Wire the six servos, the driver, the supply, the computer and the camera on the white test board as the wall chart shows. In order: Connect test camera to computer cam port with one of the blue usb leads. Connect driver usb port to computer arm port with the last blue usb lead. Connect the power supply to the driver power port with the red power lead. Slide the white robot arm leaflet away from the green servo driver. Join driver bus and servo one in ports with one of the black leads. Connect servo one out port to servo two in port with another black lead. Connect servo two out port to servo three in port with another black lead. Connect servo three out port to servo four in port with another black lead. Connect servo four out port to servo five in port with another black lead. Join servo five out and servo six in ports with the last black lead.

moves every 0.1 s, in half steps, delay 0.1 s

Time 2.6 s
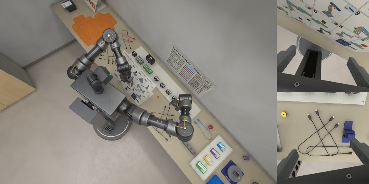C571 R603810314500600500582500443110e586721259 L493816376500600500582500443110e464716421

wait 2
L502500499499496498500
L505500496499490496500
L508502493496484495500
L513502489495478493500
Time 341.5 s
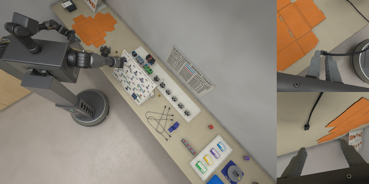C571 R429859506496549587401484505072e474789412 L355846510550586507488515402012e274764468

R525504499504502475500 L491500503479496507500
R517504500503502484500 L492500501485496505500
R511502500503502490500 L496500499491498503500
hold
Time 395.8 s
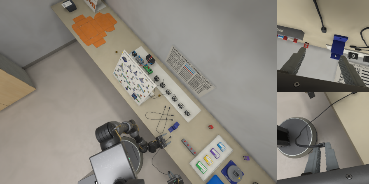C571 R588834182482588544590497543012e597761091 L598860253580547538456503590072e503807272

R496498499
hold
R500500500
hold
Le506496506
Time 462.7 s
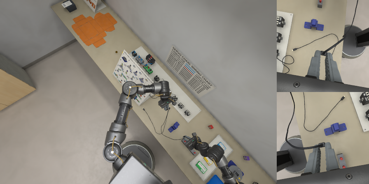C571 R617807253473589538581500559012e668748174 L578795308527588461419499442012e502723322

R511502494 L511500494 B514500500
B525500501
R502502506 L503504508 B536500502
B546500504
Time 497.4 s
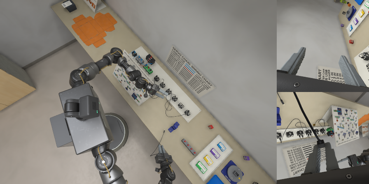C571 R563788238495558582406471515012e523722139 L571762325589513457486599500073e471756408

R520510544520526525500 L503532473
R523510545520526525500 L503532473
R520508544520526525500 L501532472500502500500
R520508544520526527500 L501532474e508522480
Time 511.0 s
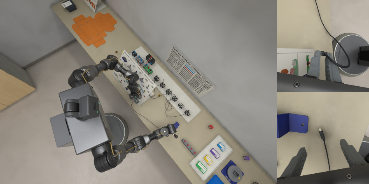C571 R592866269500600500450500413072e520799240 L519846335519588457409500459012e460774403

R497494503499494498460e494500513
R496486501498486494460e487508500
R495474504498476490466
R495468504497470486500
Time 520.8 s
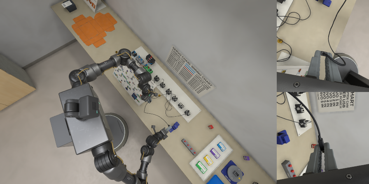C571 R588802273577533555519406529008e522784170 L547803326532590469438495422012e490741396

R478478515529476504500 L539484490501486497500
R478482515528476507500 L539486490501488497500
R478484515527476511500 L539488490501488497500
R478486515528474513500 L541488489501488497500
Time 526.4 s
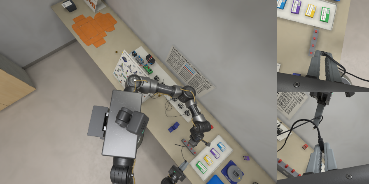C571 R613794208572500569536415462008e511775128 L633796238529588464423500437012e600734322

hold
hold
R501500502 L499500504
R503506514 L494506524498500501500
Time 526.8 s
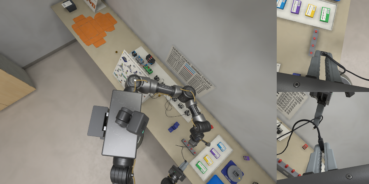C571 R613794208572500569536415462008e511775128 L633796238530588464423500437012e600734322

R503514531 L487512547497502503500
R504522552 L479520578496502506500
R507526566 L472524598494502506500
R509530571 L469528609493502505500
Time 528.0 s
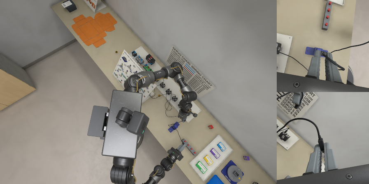C571 R617809241572500569536415462008e520795152 L620810289522586455421488439012e585748378

R507530566 L480536603
R507530568 L484540602496498501500
R507532568 L486544601
R507532568 L492552601497498499500e436496559
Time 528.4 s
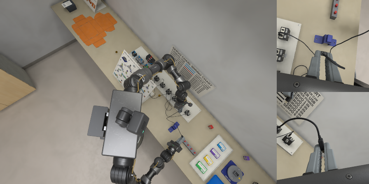C571 R619816255572500569536415462008e523801165 L616817310521585452422485439012e571750396

R507530568 L500558594499498498500
R507530568 L512574574504496494500
R507530566 L527586550510496492500
R507532566 L546588515517496489500
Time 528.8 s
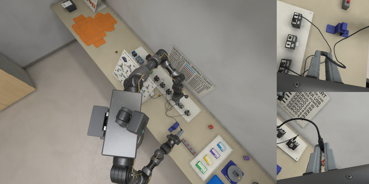C571 R620822269572500569536415462008e527805178 L615829329523585452423486438012e560750405

R509532565 L561580493521498488500
R506526557 L560564495516500492500
R504522547 L550548516509500497500
R502516535 L537530525
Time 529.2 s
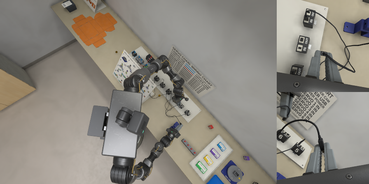C571 R622828282572499569536415462008e529807191 L626846331529588462423498437012e565759397

R501510525 L524518519
R500504513 L512508510
hold
L501500497
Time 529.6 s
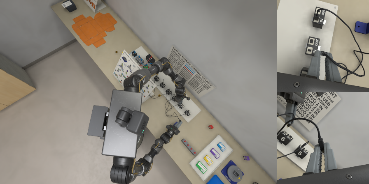C571 R622831288572500569536415462008e530807197 L631850335529588464423500437012e567761394

hold
hold
L512504509
L523510517499500498500
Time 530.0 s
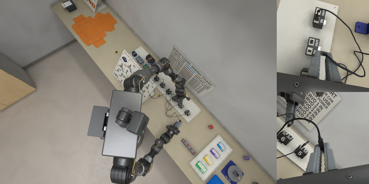C571 R622831288572500569536415462008e530807197 L631850335530588464423500437012e567761394

L528516520
L523522517
L517526513
L512528510
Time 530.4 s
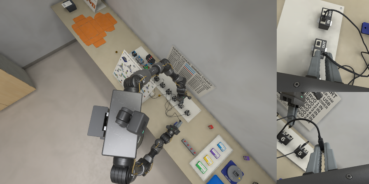C571 R622831288573500569536415462008e530807197 L636854338530588463423500437012e568762391

L508526505
L504524505
L500518500
L498512501
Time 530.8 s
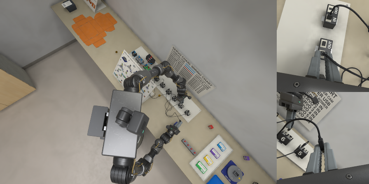C571 R622831288572500569536415462008e530807197 L638859340530588463423500437012e570765388

L500508500
L500506500
L500506500
L500506500
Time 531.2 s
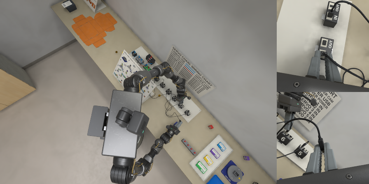C571 R622831288572500569536415462008e530807197 L638861340530588464423500437012e570766387

L499508498
L499508498
hold
hold
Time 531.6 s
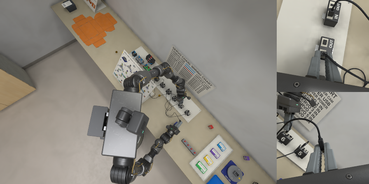C571 R622830288572500569536415462008e530807197 L638862340531588464423501436012e570766387

hold
L500508500
L500512500
L500514500
L500518500
L500516500
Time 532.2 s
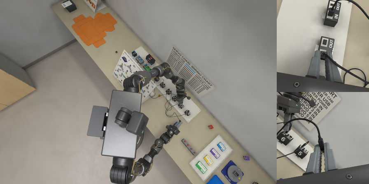C571 R622830288572500569536415462008e530807197 L638863340531588463423500437012e570767386

L500514500
L500512500
hold
hold
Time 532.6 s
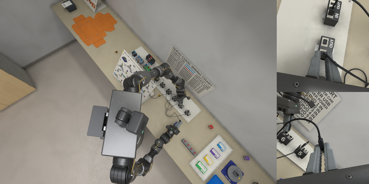C571 R622830288572500569536415462008e530807197 L638863340531588463423500437012e570767386

hold
L500508500
L500504500500500500500e503496501
L500500500
L500498500
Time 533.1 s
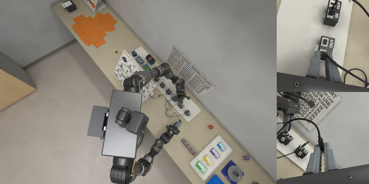C571 R622830288572500569536415462008e530807197 L638863340531588463423500437012e570767386

hold
L500498500499500498500
hold
hold
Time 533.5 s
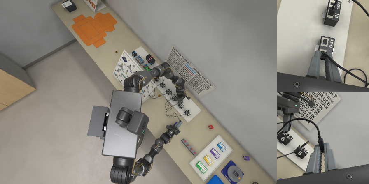C571 R622830288572500569536415462008e530807197 L638863340531587463423500437012e570767386

hold
L502500499500500500514
L500500500500500500511
hold
hold
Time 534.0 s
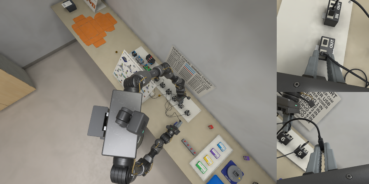C571 R622830288572500569536415462008e530807197 L638863340531587462423500437026e570767386

L500498500
L494478506
L489452510
L483426512500506494500
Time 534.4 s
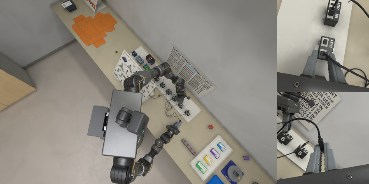C571 R622831288572500569536415462008e530807197 L638862340531587462423500437023e569766388

L478418504500514487500
L478436491500522483500
L485460476499528479500
L488474466497532475500
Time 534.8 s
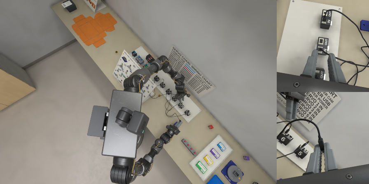C571 R622830288572500569536415462008e530807197 L634848341534585460418507443023e564758398

L490478465497532474500
L488480466499532473500
L486478467499530475500
L486478467499530475500e493492509
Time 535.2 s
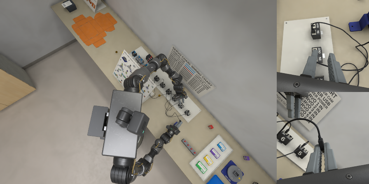C571 R622831288572500569536415462008e530807197 L632843334539578451410521462023e561758401

L485478465497532475500
L487476464497532474500
L486476467497532474504
L484478468499530473500
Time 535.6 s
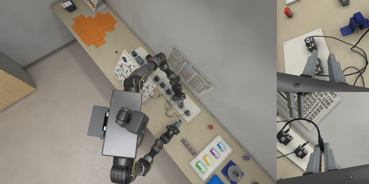C571 R622831288573500569536415462008e530807197 L629838328541571442409538482023e559757403

L484478468499530475500
L483478466499532475497
L486476467497532475500
L485478465497532475500
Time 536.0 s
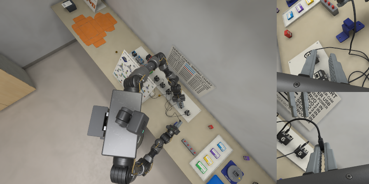C571 R622830288572500569536415462008e530807197 L626834321539563433416554501027e558757403

L486478467497530475500
L484478468499530475500
L482478468499530473500
L483478466499532473500
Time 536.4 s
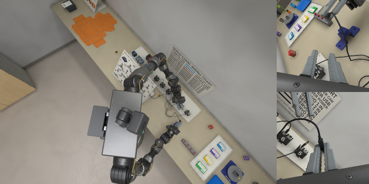C571 R622831288572500569536415462008e530807197 L623829314534556424429568518024e559757403

L483478466497532475500
L483478466497532475500
L481480466497530475500
L486486462498526477500
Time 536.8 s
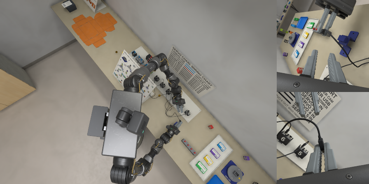C571 R622831288572500569536415462008e530807197 L620825308526549417448579531024e561757402

L492494460500520483500
L496504461500514489500
L501510468
L503508480499502498500
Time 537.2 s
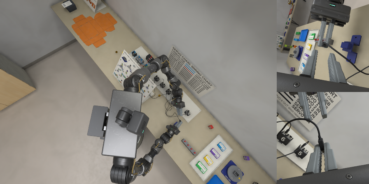C571 R622830288573500569536415462008e530807197 L618823300519546413464585537024e564758398

L502504493
hold
hold
hold
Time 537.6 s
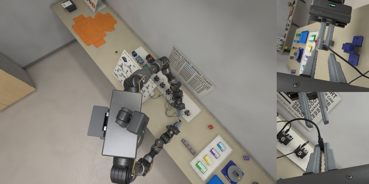C571 R622831288572500569536415462008e530807197 L618825297518546413465586537024e566759396

L500504489e510498492
L503510480
L503514473501500502500
L504514475
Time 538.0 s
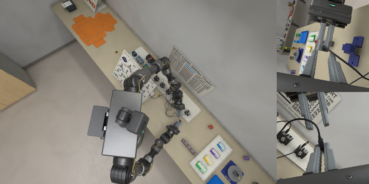C571 R622830288573500569536415462008e530807197 L618825295518546413465586537024e567759395

L504512477
L503510480
L503508484502500499500
L502506487
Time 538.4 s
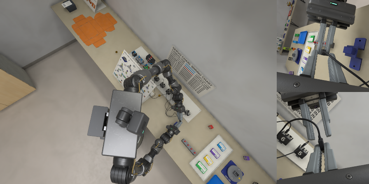C571 R622831288572500569536415462008e530807197 L619828291518546413464585538024e569762391

hold
hold
hold
L500500500500500500476
L500500500
